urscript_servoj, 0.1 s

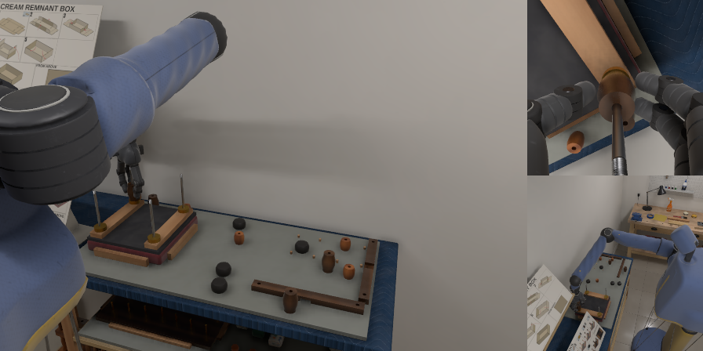R joints 99 0 -119 81 -62 13 117, 793 163 132, 0 1 -100, 58 82 1, 40, tips 0 -32 177, 15 30 178, -15 30 178. Torso joints 844. Base. Camera -352 -666 801, 87 27 -41, 30 -95 1
servoj([1.7324, -0.0054, -2.0752, 1.4059, -1.0870, 0.2303, 2.0434])
rq_move(189)
set_thumb([0.000, -0.032, 0.177])
set_index([0.015, 0.030, 0.178])
set_middle([-0.015, 0.030, 0.178])
set_torso([0.844])
set_base([0.000, 0.000, 0.0000])

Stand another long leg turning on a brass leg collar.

servoj([1.7323, -0.0046, -2.0753, 1.4062, -1.0868, 0.2298, 2.0431])
rq_move(178)
set_thumb([0.000, -0.036, 0.176])
set_index([0.015, 0.033, 0.178])
set_middle([-0.015, 0.033, 0.178])
set_base([0.000, 0.000, 0.0004])
